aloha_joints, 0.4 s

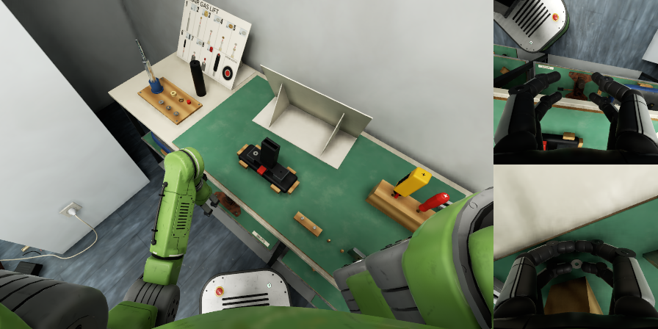R joints 76 4 33 54 37 -112 -153, 188 -635 10, 1 0 -100, -38 92 0, 0, tips 18 -7 131, 18 6 131, -18 15 131, -18 -13 131. L joints -15 -17 29 100 121 147 8, 389 113 82, 0 0 -100, 62 78 0, 46, tips 18 31 147, 18 -31 147, -18 -31 147, -18 31 146. Torso joints 743. Base. Camera 98 -8 813, 50 -5 -86, -10 -99 0
[-0.267, -0.293, 0.511, 1.739, 2.107, 2.560, 0.136, 0.36, 0.018, 0.031, 0.147, 0.018, -0.031, 0.147, -0.018, -0.031, 0.147, -0.018, 0.031, 0.146, 1.334, 0.078, 0.571, 0.950, 0.641, -1.947, -2.665, 0.00, 0.018, -0.007, 0.131, 0.018, 0.006, 0.131, -0.018, 0.015, 0.131, -0.018, -0.013, 0.131, 0.743, 0.000, 0.000, 0.000]

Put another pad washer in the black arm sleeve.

[-0.267, -0.293, 0.511, 1.739, 2.106, 2.561, 0.135, 0.36, 0.018, 0.031, 0.147, 0.018, -0.032, 0.147, -0.018, -0.031, 0.147, -0.018, 0.031, 0.146, 1.334, 0.070, 0.583, 0.955, 0.652, -1.965, -2.656, 0.00, 0.018, -0.005, 0.129, 0.018, 0.000, 0.128, -0.018, 0.009, 0.128, -0.018, -0.008, 0.128, 0.743, 0.000, 0.000, 0.001]
